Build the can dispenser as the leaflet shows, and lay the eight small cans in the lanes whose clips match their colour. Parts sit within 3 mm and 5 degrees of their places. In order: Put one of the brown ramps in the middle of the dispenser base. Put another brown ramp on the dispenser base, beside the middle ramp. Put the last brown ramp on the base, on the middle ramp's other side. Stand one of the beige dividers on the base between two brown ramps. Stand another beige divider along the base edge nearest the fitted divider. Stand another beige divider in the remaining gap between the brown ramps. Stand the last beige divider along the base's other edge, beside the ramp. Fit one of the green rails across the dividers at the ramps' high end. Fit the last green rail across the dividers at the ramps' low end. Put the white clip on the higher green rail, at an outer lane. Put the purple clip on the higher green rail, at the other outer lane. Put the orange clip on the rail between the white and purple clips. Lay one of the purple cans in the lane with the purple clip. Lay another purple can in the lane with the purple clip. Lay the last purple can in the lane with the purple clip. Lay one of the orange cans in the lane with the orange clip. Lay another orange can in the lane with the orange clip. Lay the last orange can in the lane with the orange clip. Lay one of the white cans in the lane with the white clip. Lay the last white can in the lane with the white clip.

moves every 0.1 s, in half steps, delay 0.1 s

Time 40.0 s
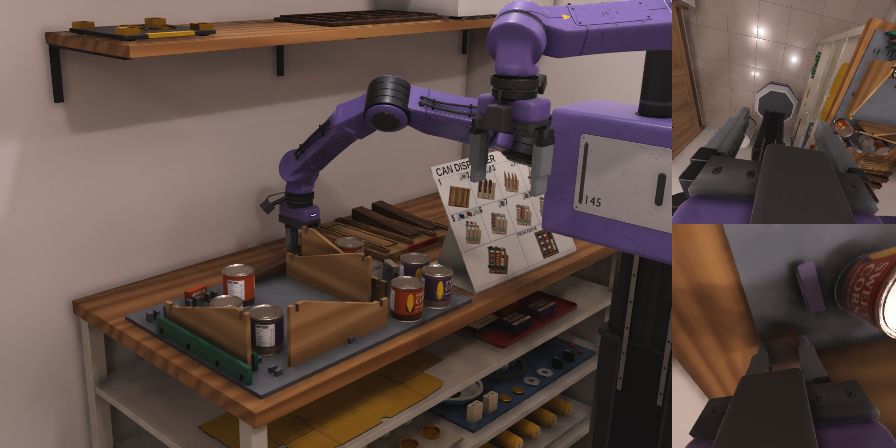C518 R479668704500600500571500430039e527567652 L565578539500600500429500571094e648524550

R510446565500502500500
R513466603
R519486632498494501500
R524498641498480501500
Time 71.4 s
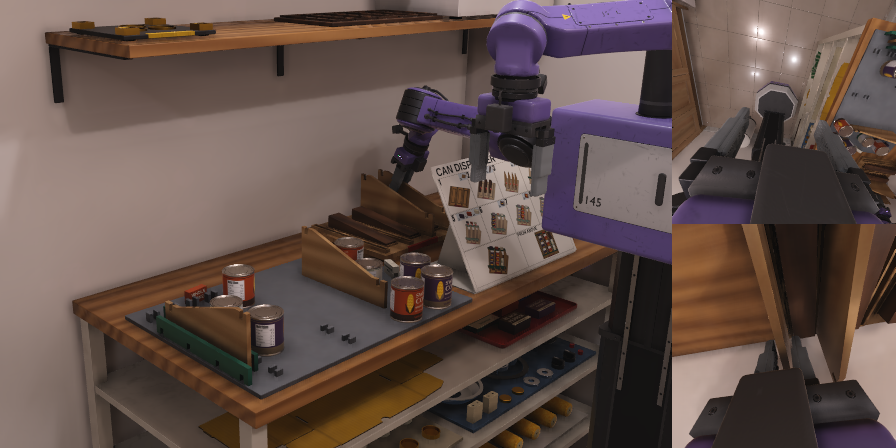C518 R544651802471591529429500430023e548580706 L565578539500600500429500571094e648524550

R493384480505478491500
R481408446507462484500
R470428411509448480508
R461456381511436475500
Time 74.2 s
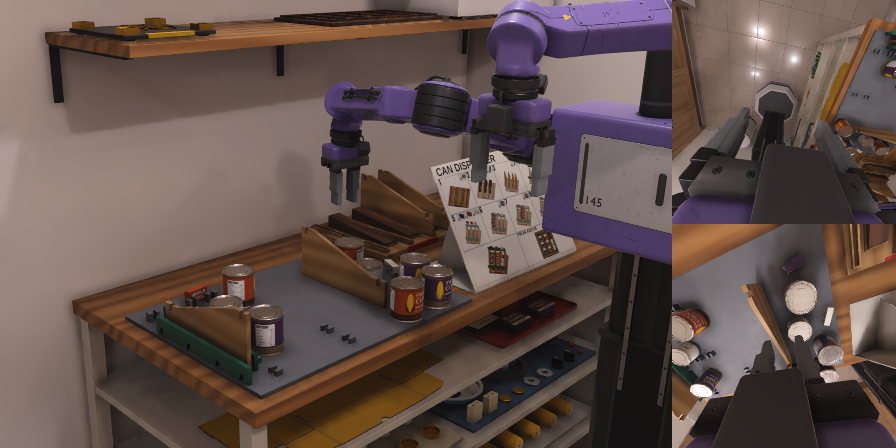C518 R505628678499600501580500561031e547562606 L565578538500600500429500571094e648524550

R485528457496478498500e510512484
R495524481497488500500
hold
hold
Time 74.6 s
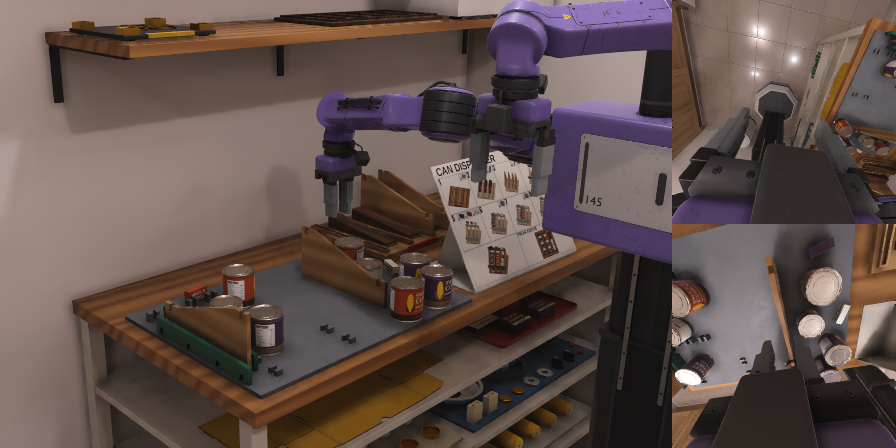C518 R502632670500600499571500570031e550563603 L565578539500600500429500571094e648523550

hold
hold
R500522497
R502548496501500502500
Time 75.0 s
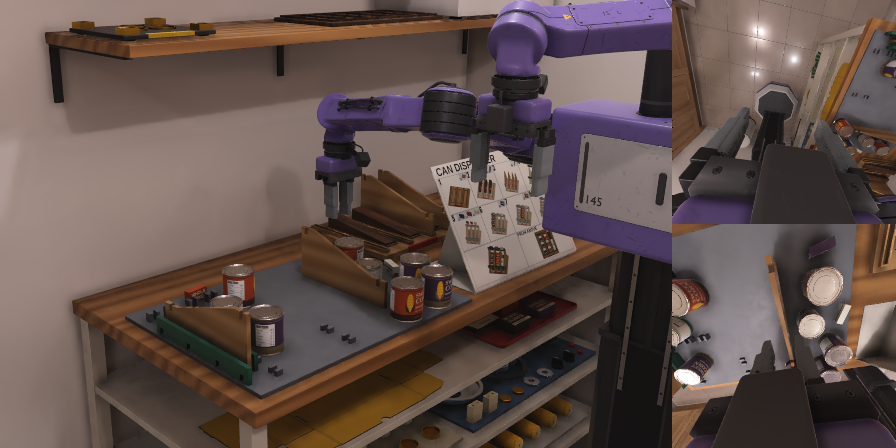C518 R503632670500600499571500570031e550563602 L565578538500600500429500571094e648523550

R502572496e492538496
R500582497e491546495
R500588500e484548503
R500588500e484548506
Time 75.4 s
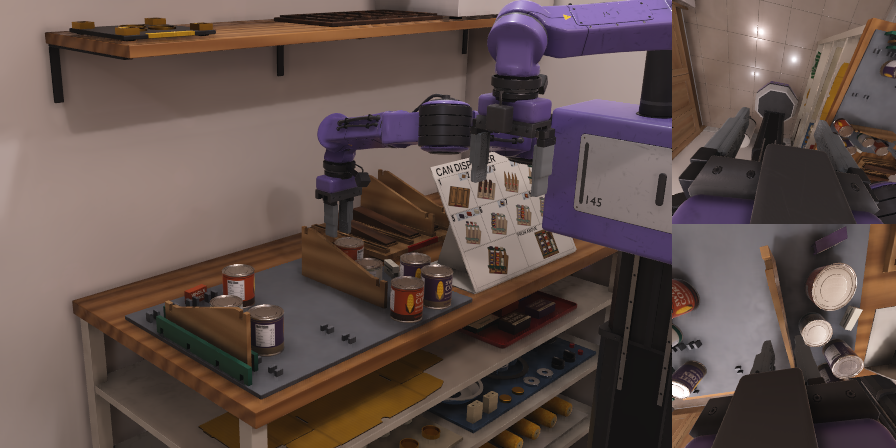C518 R503644669500600500571500570031e549569602 L565578539500600500429500571094e648524550

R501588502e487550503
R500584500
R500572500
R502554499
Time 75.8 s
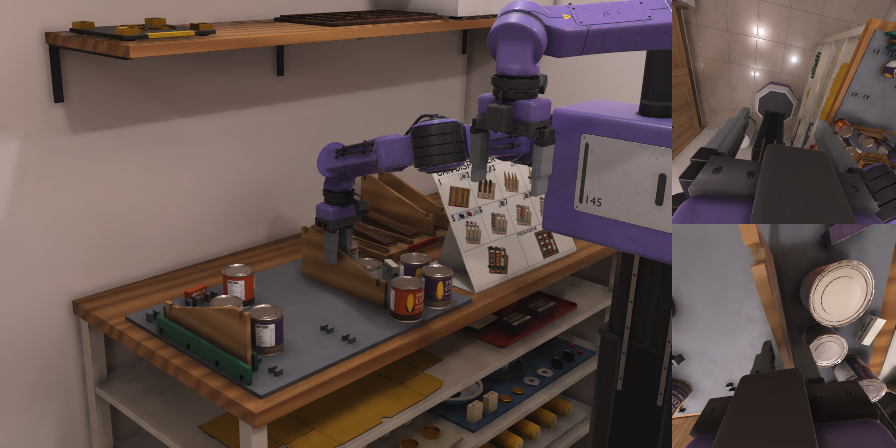C518 R503660669500600500571500570031e546577602 L565578539500600500429500571094e648524550

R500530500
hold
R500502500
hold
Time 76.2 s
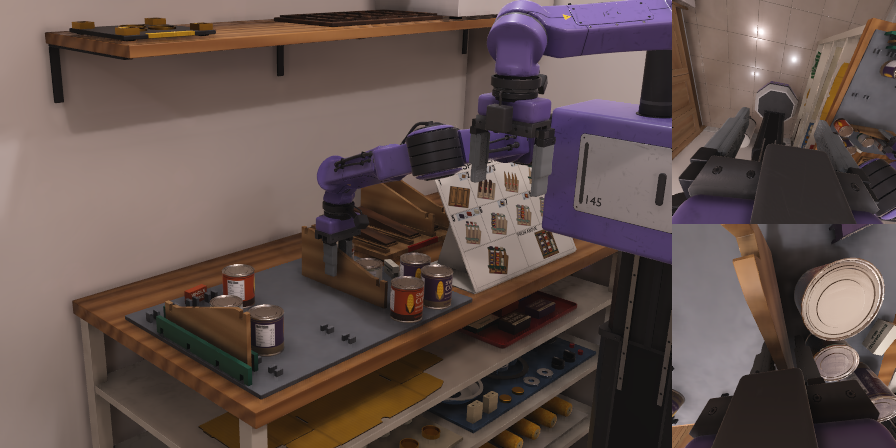C518 R502665669500600500571500570031e545580603 L565578539500600500429500571094e648524550

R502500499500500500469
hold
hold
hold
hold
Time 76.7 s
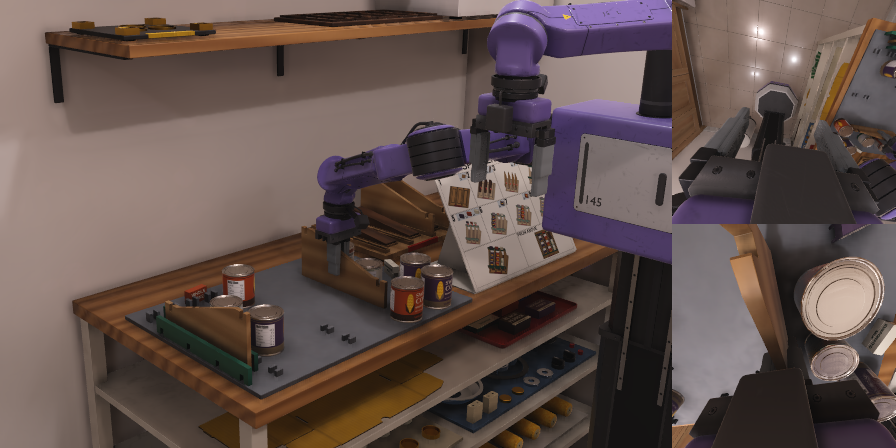C518 R503665669500600500571500570013e545580603 L565578539500600500429500571094e648524550

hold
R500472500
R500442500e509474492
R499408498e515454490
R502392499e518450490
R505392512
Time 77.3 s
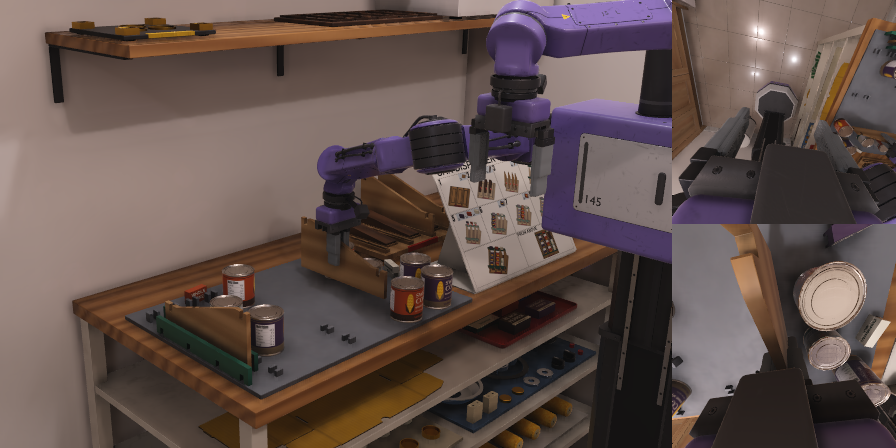C518 R502657669500600500571500570013e547577602 L565578539500600500429500571094e648523550

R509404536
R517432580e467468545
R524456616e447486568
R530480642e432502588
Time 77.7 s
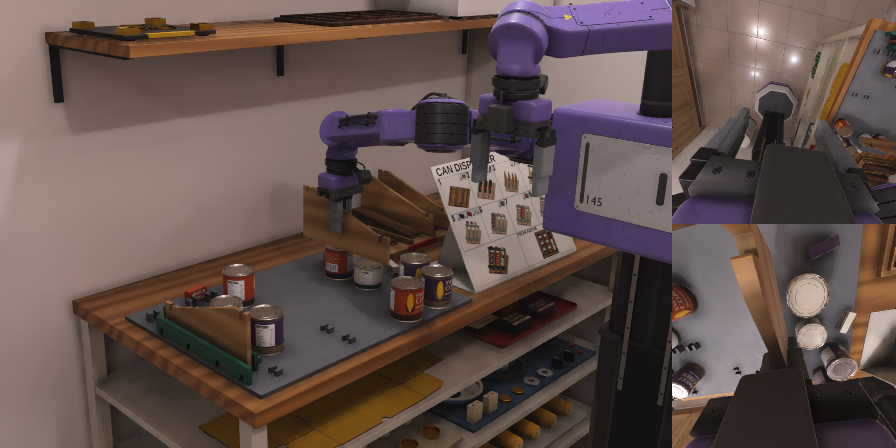C518 R504640674499600500571501570013e547568604 L565578538500600500429500571094e648523550

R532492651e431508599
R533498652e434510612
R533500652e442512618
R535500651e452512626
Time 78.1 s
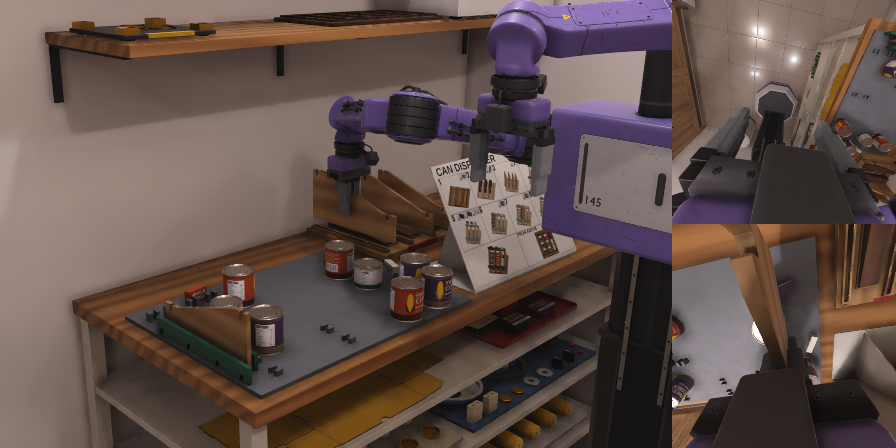C518 R509638700500600499571501570013e535568621 L565578539500600500429500571094e648524550

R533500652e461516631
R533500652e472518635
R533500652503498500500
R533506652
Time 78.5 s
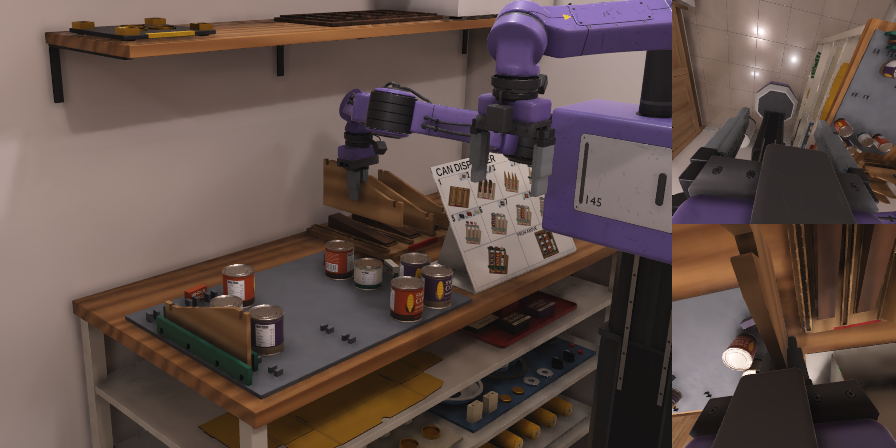C518 R515638726500600499571501570013e527570644 L565578539500600500429500571094e648523549

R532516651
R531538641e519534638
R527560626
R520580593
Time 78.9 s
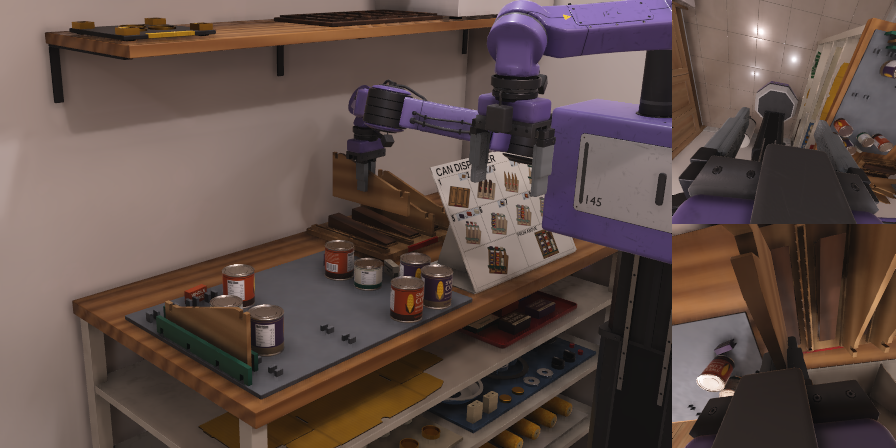C518 R520641752501600499570500571013e528573670 L565578539500600500429500571094e648523549

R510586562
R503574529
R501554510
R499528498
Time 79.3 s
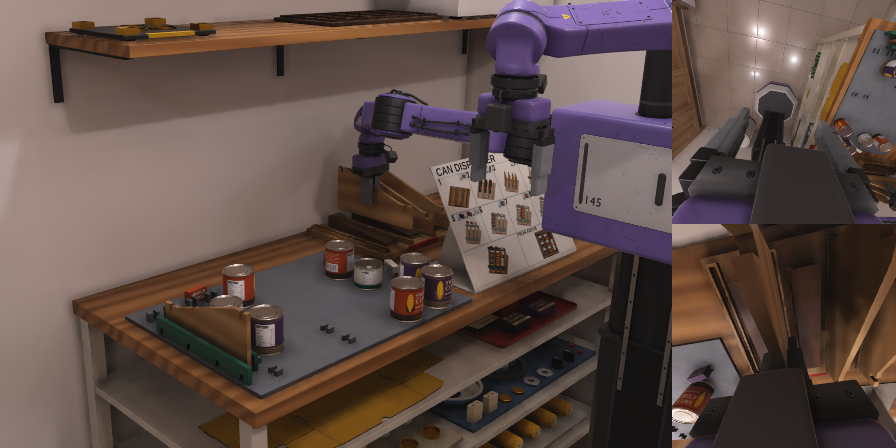C518 R523655765500600499570500571013e532580684 L565578539500600500429500571094e648524550

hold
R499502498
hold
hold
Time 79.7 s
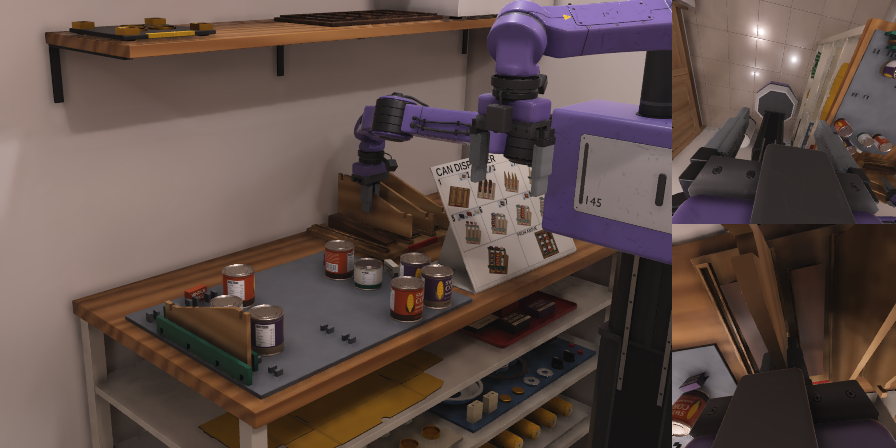C518 R523659765500600500570500571013e533581685 L565578539500600500429500571094e648524550

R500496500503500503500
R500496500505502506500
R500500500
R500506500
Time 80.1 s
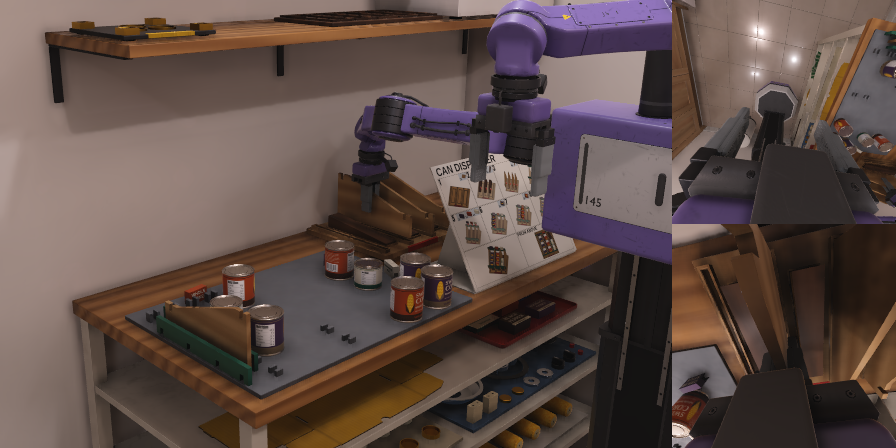C518 R523659765499600501571500571013e532581684 L565578539500600500429500571094e648524550

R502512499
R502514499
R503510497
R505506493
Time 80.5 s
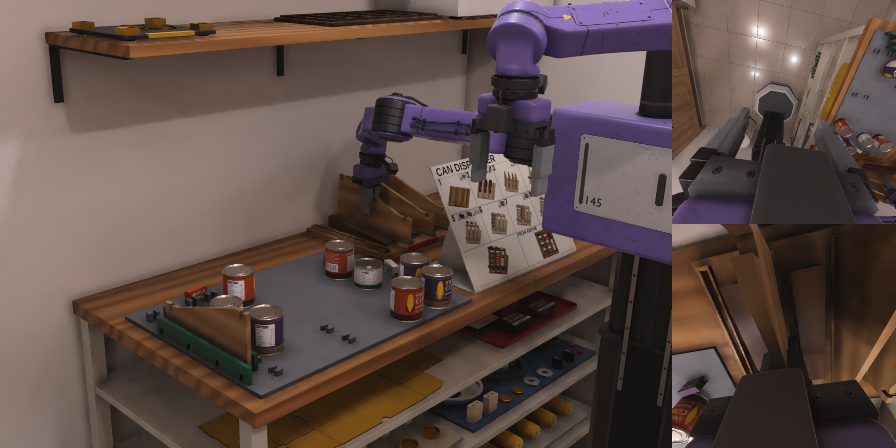C518 R523660765498600502571500571013e532581684 L565578539500600500429500571094e648524550

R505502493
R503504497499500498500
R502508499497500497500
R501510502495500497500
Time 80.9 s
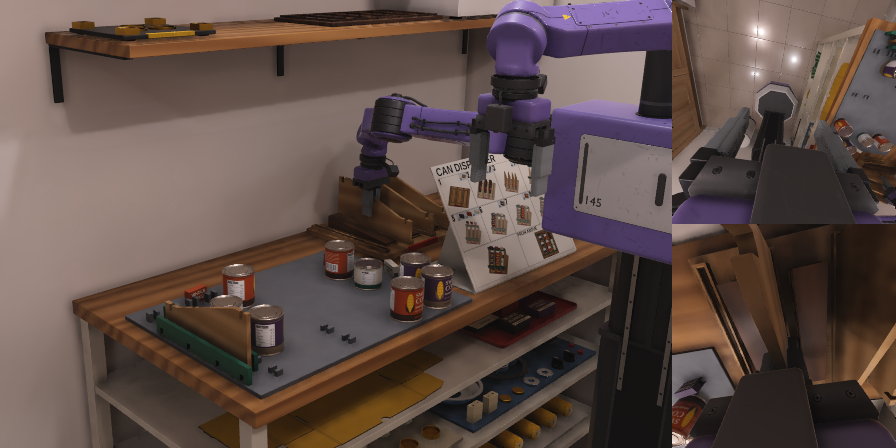C518 R523662765498600502571500571013e532581684 L565578539500600500429500571094e648524550

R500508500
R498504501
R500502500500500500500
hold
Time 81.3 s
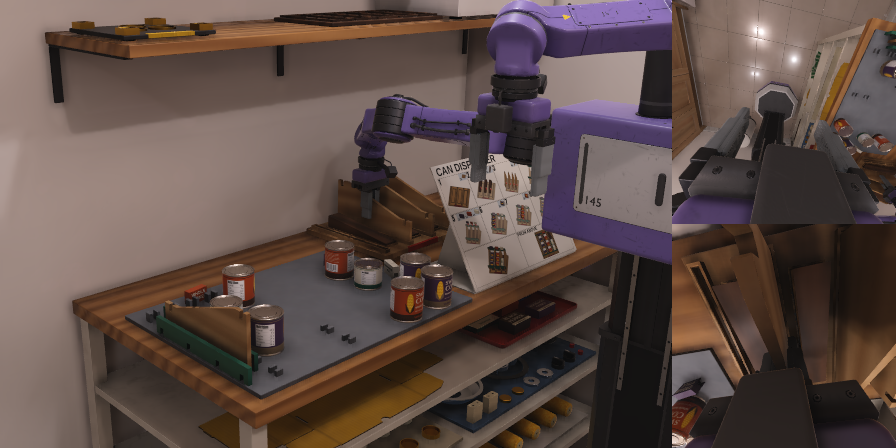C518 R523663765499600500571500571013e533582686 L565578539500600500429500571094e648524550

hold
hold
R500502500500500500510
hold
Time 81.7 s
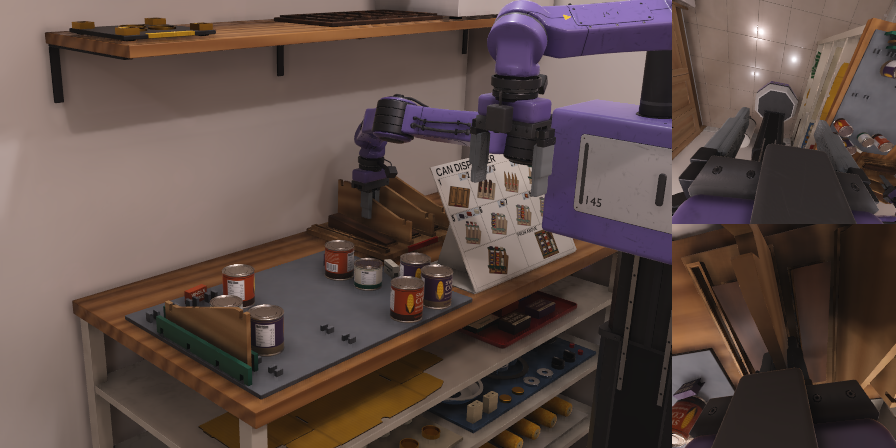C518 R523663765500600500571500571013e533582686 L565578539500600500429500571094e648524550

hold
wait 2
R500498500
R500492500
R500472500
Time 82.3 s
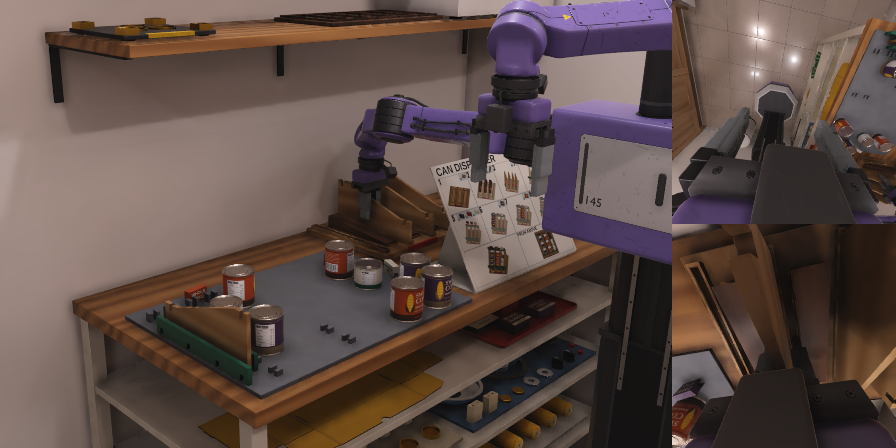C518 R523663765500600500571500571023e533582686 L565578539500600500429500571094e648524550

R500448500e494492490
R501420502500502500500
R501402502
R498402491500494500500
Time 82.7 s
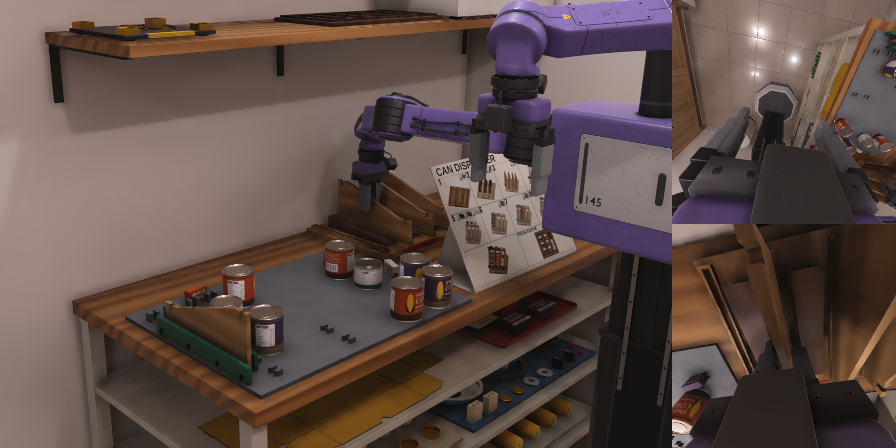C518 R523656765500600500571500571023e532581684 L565578539500600500429500571094e648524550

R493414472499482498500
R483436436497466497500
R472456401496454498508e472484404
R465476373496442498500
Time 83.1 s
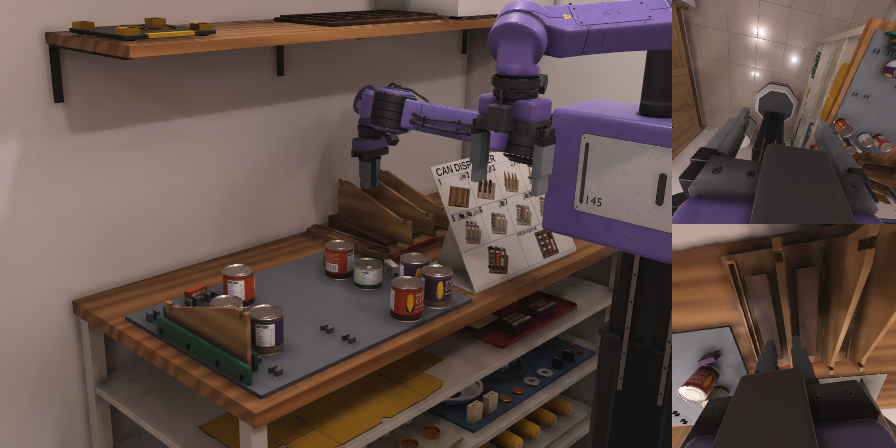C518 R522641761500600500565500576023e530575678 L565578539500600500429500571094e648524550

R462492360495434497500
R462500360495426497500
R464502363495422497500e497500380
R466502369493420498500e505504387
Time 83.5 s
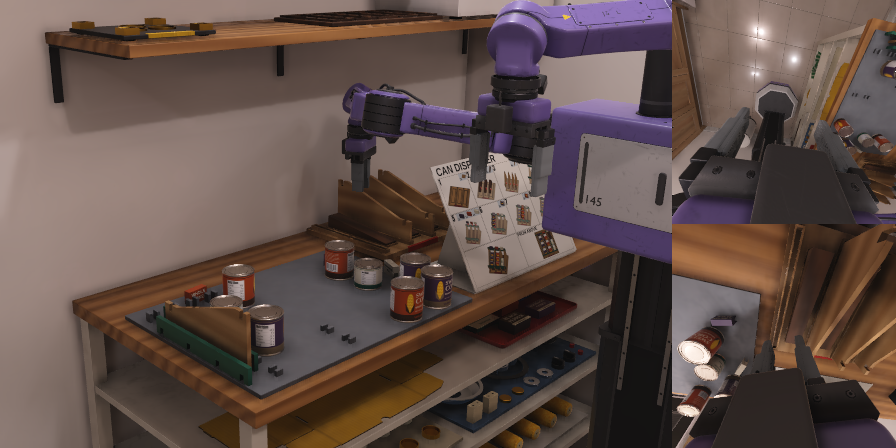C518 R516638739502600498532501595031e526574657 L565578538500600500429500571094e648523550

R467502376492420496500e511506397
R467502379490422498500e515502409
R468502383490422498500e521500412
R469500385490422501500e525502414
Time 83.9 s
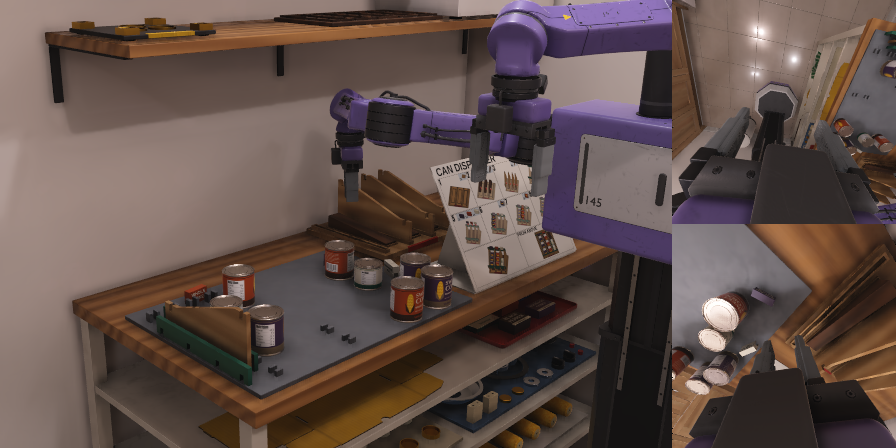C518 R510638717504600496485504599031e528574638 L565578539500600500429500571094e648524550

R472500388490420501500e527506420
R472500388490420501500
R472502391490422501500
R472502391490422501500
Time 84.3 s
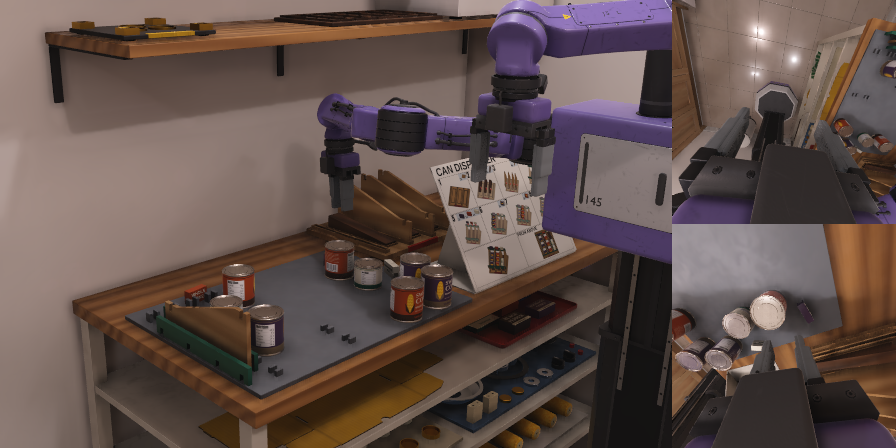C518 R504638698506600494442509581031e532575624 L565578539500600500429500571094e648523550

R470500392488422502500e537498438
R470498389490422503500e536502444
R470498389488422505500e538508445
R468500386488422505500
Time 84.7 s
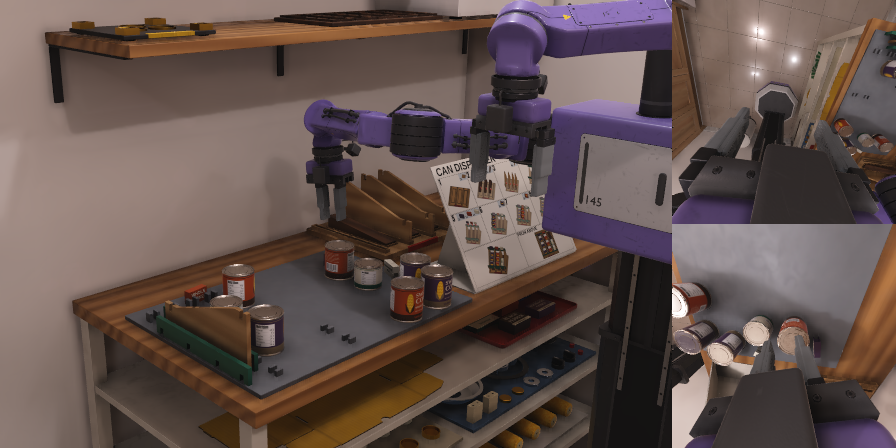C518 R499638679509599491411512544031e539575612 L565578539500600500429500571094e648524550

R469500385487422503500
R467500379487424503500e535500461
R467498376485424504500e535500463
R465500370487424506500e534500466
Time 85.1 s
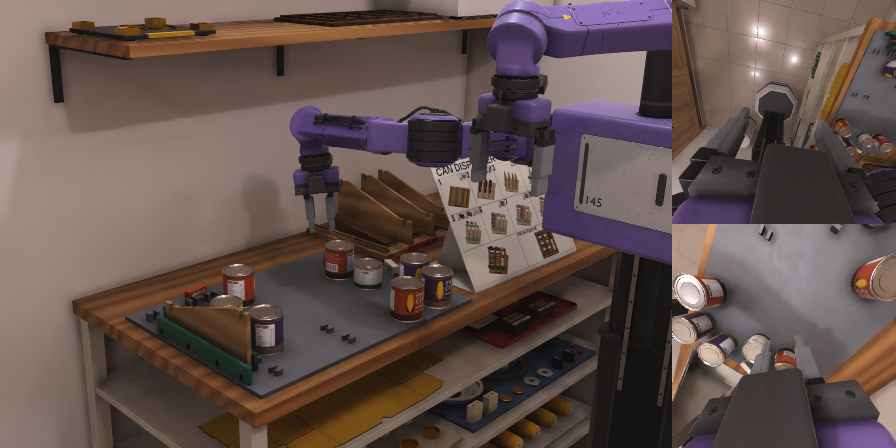C518 R493638658511599489401511498031e545575604 L565578539500600500429500571094e648524550

R464500366485426507500e531496472
R461500363487430506500e523500478
R462500367487438506500e522500482
R468506383488450505500e514504488
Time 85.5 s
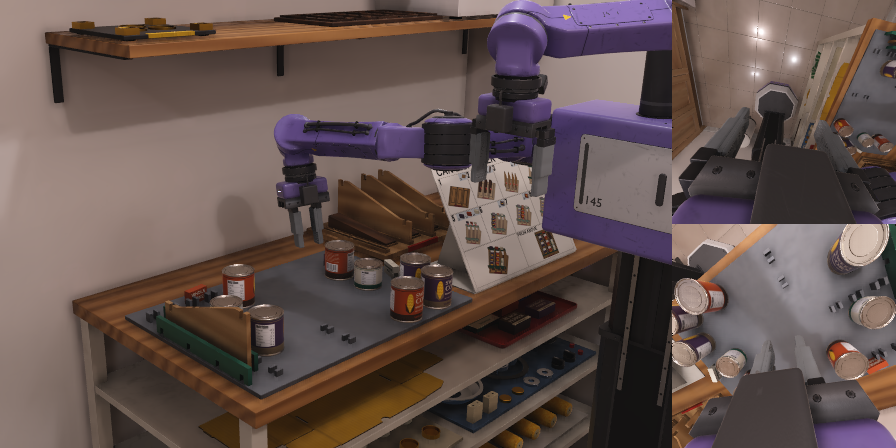C518 R487638635514598487412506454031e551575599 L565578539500600500429500571094e648524550

R474512407491464505500e509506492
R482520437494478502500e500516497
R489526465497486503500e499516498
R496522485e497514500
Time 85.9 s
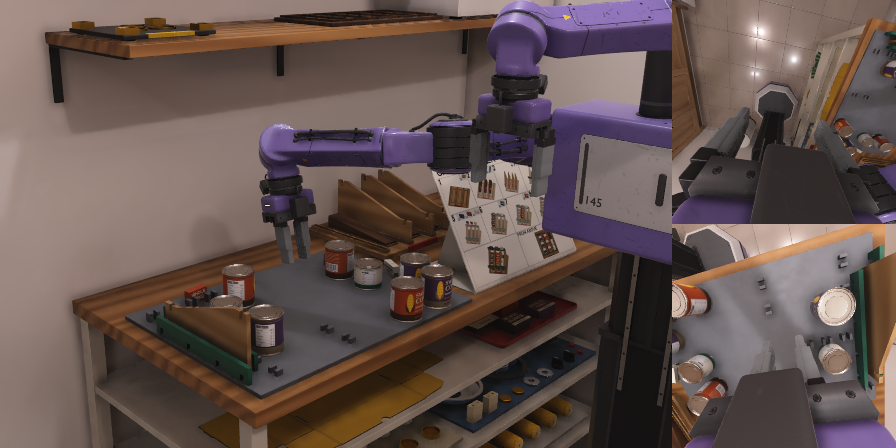C518 R482639617515598486426501432031e553577597 L565578538500600500429500571094e648524550

R499512496498496501500
hold
hold
hold
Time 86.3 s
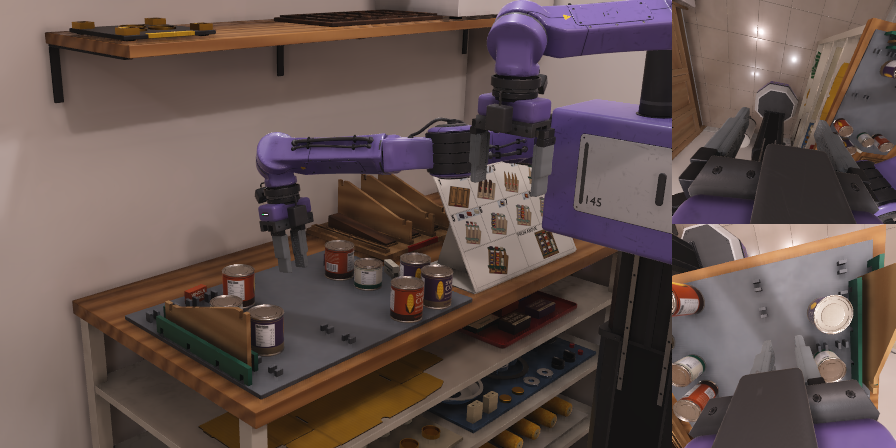C518 R481642616515598485429500430031e552578597 L565578539500600500429500571094e648524550

B504500500
B514500500
B529500499
B543500498
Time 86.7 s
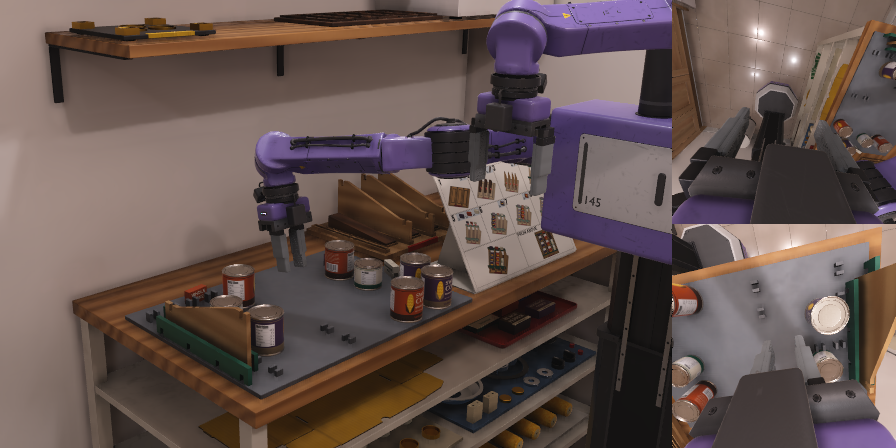C518 R480642614514598485429500430031e551578595 L564578537500600499429500570094e647524548

B554500497
B561500498
B562500498
B558500498
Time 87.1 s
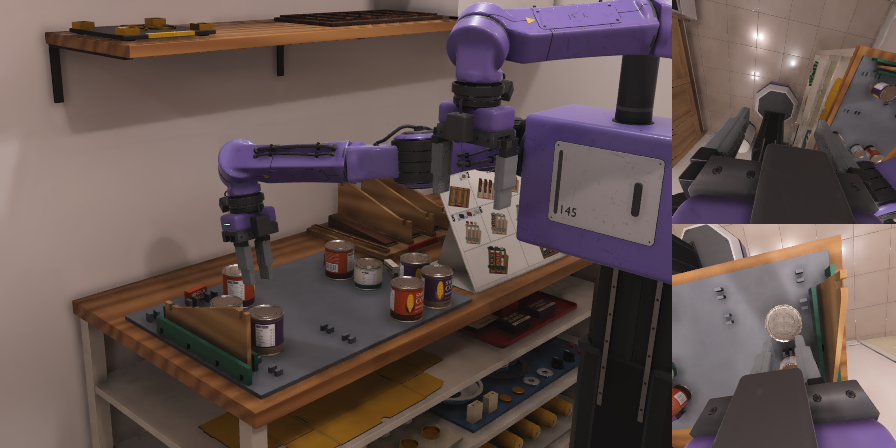C518 R463642598515598485429500430031e537578581 L546578520500600500429500571094e632524534

B549500498
B537500498
B522500499
hold
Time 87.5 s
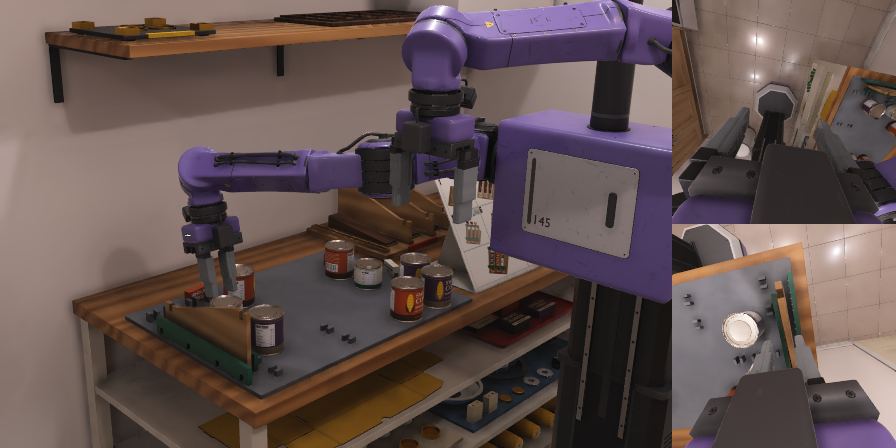C518 R450643585515598486428501430031e522578567 L532579507500600500430500571094e617524519

hold
hold
hold
hold
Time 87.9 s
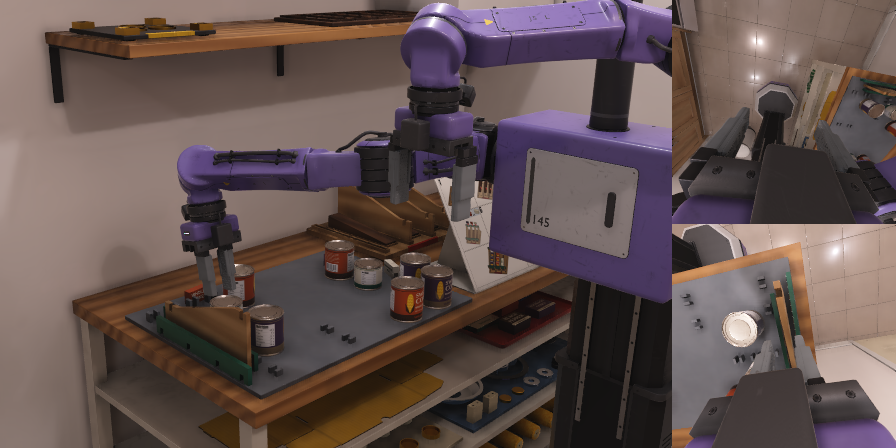C518 R450642586515598485428500430031e520578566 L533578508500600500430500571094e616524518

hold
hold
hold
hold
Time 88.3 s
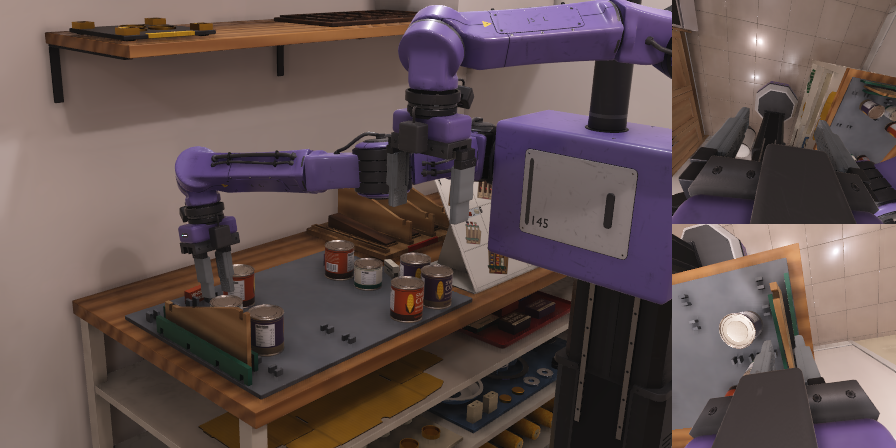C518 R449642585515598485428500430031e520578566 L532578507500600500430500571094e616524518

R505496496
R505496490500498500500
R505496490
hold
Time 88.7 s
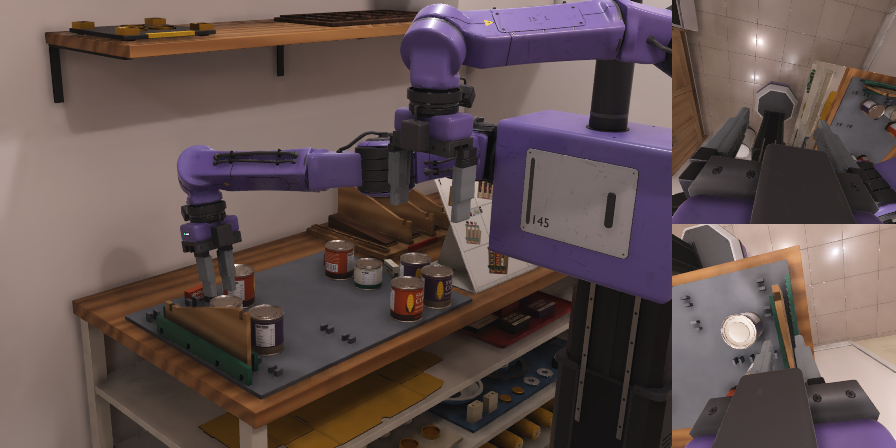C518 R450642584515598485429500430031e521578566 L533578508500600500430500571094e616524518

hold
hold
hold
hold
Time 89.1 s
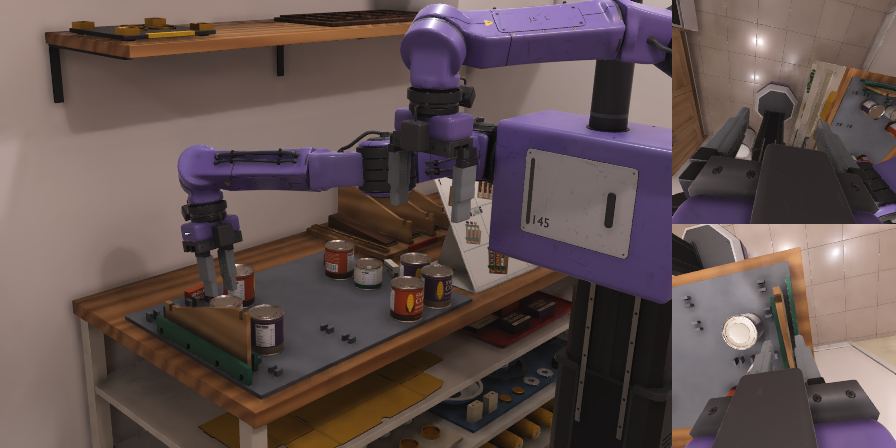C518 R451641584515598485429500430031e521578565 L533578508500600500430500571094e616524518

hold
hold
R502500499
hold
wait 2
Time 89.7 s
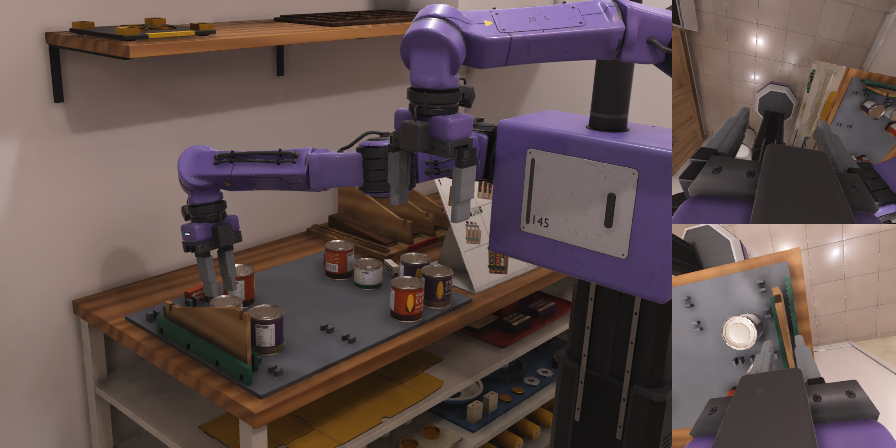C518 R451642584515598485429500430031e521578565 L533578508500600500430500571094e616524518

R499522498
R497544497
R497566497
R497574500e496546501 Le498500501
R498578501e495548504
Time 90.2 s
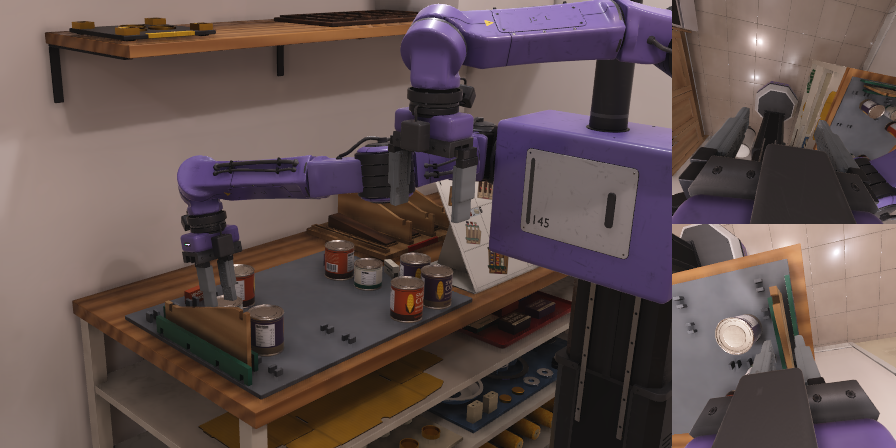C518 R450648583515598485429500430031e521581566 L533578507500600500430500571094e616524518

R500576500e498548504
R500562500e497538505
R502546499
R500526500
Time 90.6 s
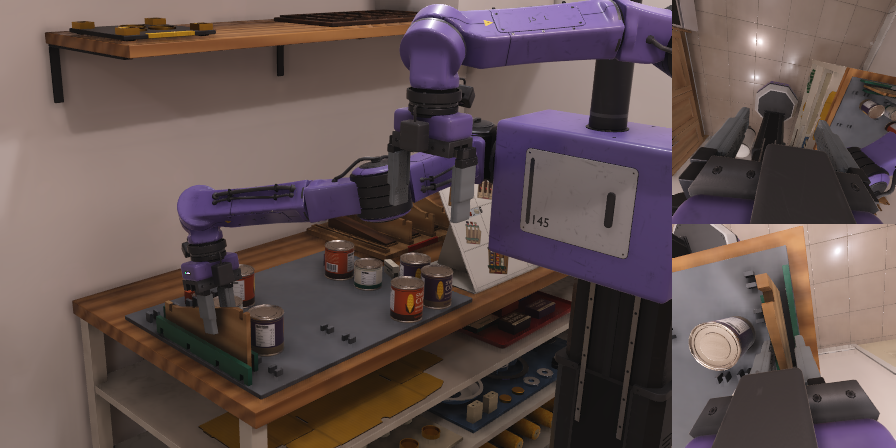C518 R450661583515598485429501430031e520589566 L532578508500600500430500571094e616523518

hold
hold
hold
R500498500498500501469
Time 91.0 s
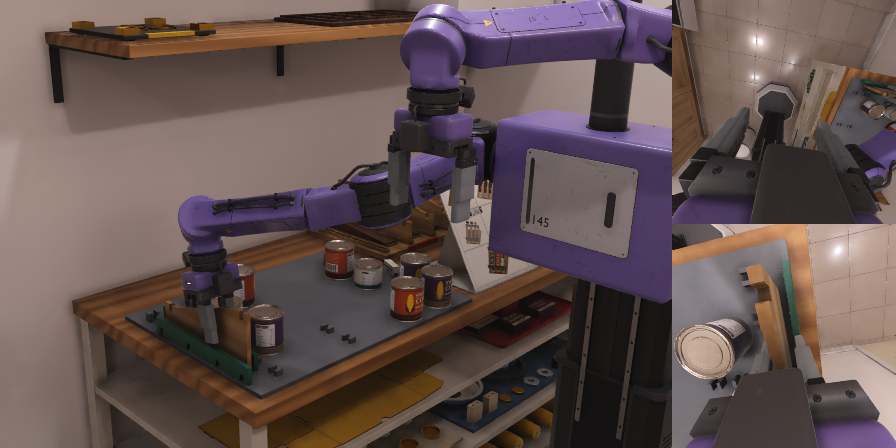C518 R450664584515598485429500430031e520591567 L533578507500600500430500571094e616523518

hold
hold
hold
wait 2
R502474499
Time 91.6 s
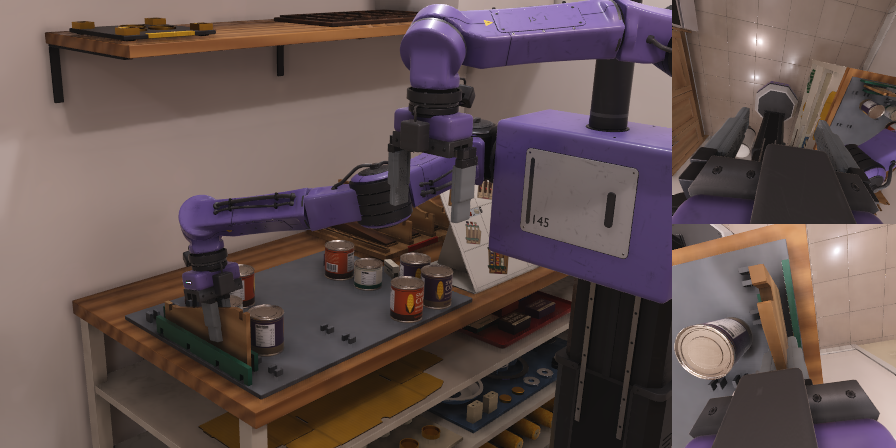C518 R450664584515598485429500430013e520591567 L533578508500600500430500571094e616523518

R502446499500500500500
R500410497
R500394497e509444492
R503394510503506500500
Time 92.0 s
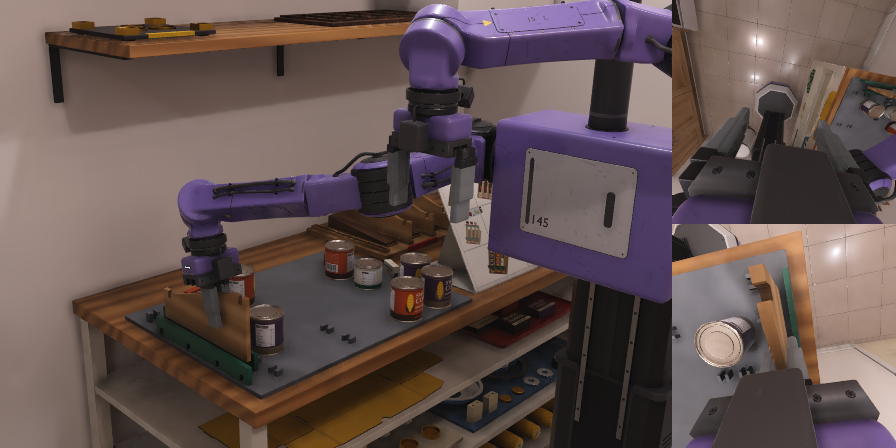C518 R450654583514598485429500430013e520586566 L532578508500600500430500571094e616523518

R509406529504516499500
R520430567506528498500
R530450600509538498500e498474504
R539474630510546497500e489494509
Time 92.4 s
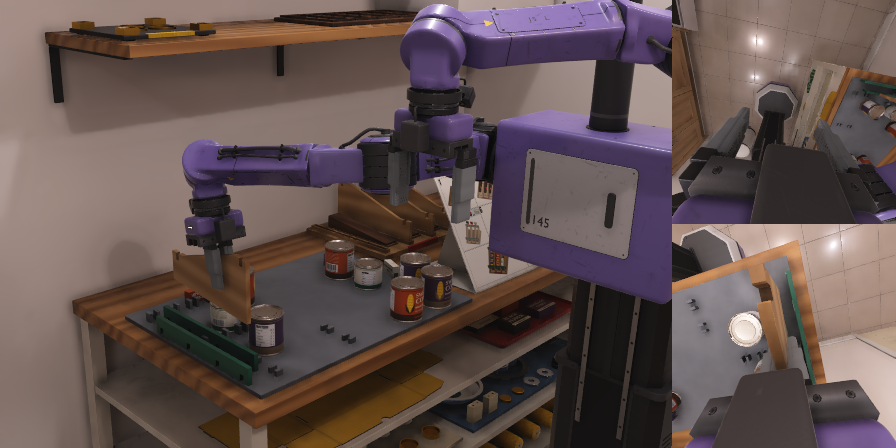C518 R452639590513598486422501438013e522576565 L533578507500600500430500571094e616524518

R542488640513552497500e486502512
R543498644513560497500e477504519
R543500644514564498500e473508523
R543500644514570498500e468512527
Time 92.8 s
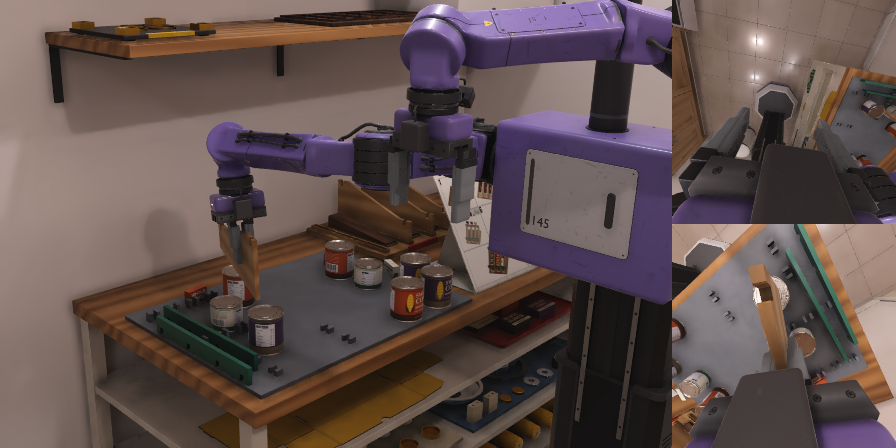C518 R459637614510599488406506467013e519575567 L533578508500600500430500571094e616524518

R545500646516572500500
R543500644516576500500
R542498643514578501500e455506552
R542498640514578504500e454508557
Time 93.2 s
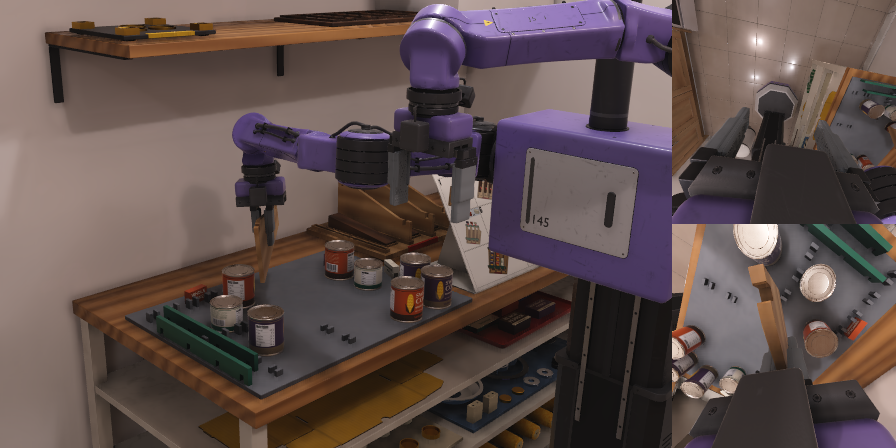C518 R467637638506600493401507510013e513576573 L532578508500600500430500571094e616523518

R542498637514578504500e455508562
R541498635512578505500e454506570
R540498634510580505500e455502577
R539498632511580507500e458502583
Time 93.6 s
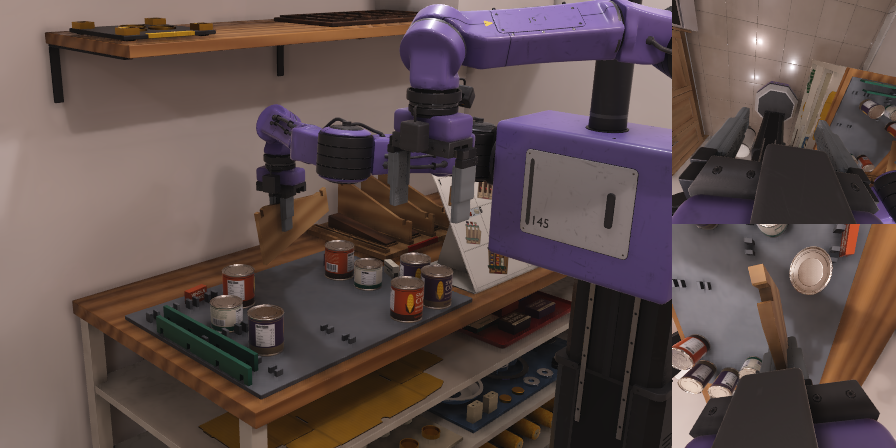C518 R474637662502600497416503555013e505577584 L532578507500600500430500571094e616524518

R539500632509580508500e461500588
R539498632509578508500e465500595
R538498635508578509500e470496601
R540498637506578510500e477494609
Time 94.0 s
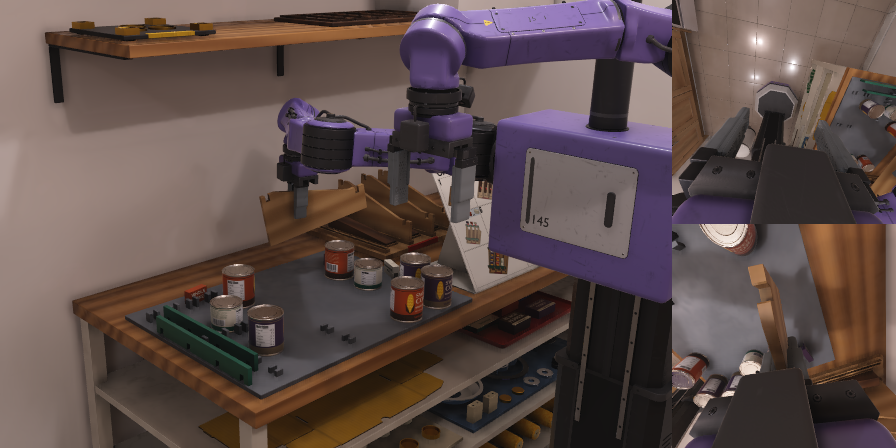C518 R480637685498600502451497587013e498577599 L532578508500600500430500571094e616523518

R541498638505580512500e483494614
R542496643505578512500e490498618
R542496643503578513500e499496626
R542498645503574513500e509498628
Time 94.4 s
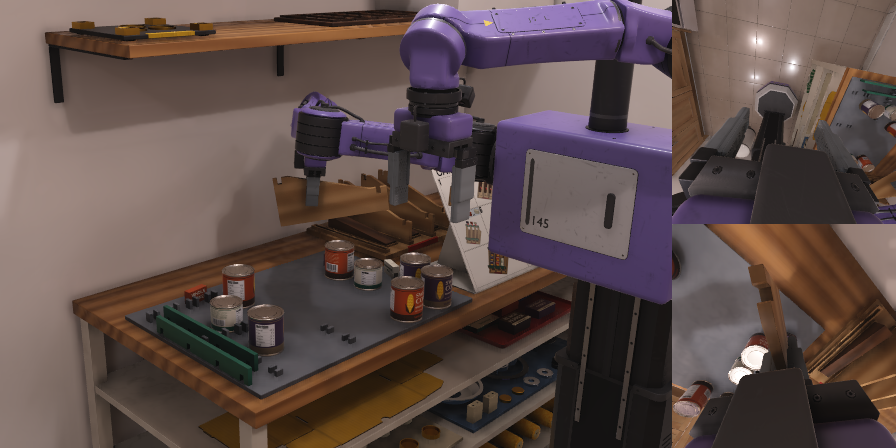C518 R487636709493600506497493600013e494576619 L532578508500600500430500571094e616524518

R543500644502572514500e519500625
R545508646503568513500
R543520644502564514500
R539540632502556514500
